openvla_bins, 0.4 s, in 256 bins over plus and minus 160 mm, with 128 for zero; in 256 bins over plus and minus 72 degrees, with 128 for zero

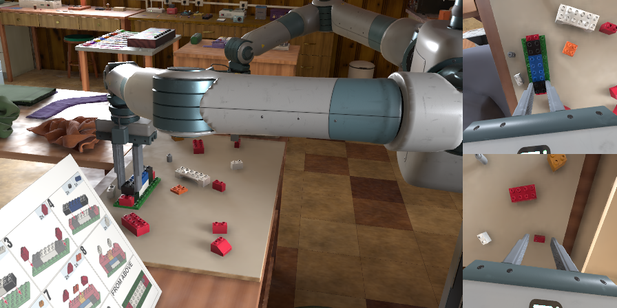R 16 -65 1442, -3 91 41, 16 -40 90, 58. L -243 73 1098, -3 91 41, 98 11 -16, 30. Base. Camera 580, 3 -91 -41

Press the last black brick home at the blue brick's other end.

128 133 130 128 128 128 116 126 135 133 128 128 128 0 128 128 128
